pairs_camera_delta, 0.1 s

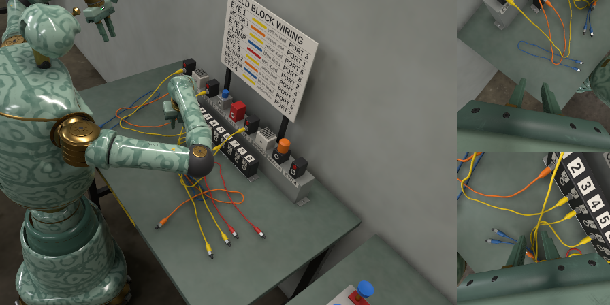R -182 -101 1419, -17 50 85, 95 -13 27, 32. L -467 -455 1519, 20 78 59, -44 61 -66, 32. Base. Camera 1937, 12 -69 -71

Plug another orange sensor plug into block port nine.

R: position x=-9 y=+48 z=-21 rotation rx=+2.3 ry=-15.8 rz=-15.4 | L: position x=+0 y=+0 z=+0 rotation rx=+0.1 ry=+0.0 rz=+0.0 | base forward=+0 left=+0 turn_left=+0.0
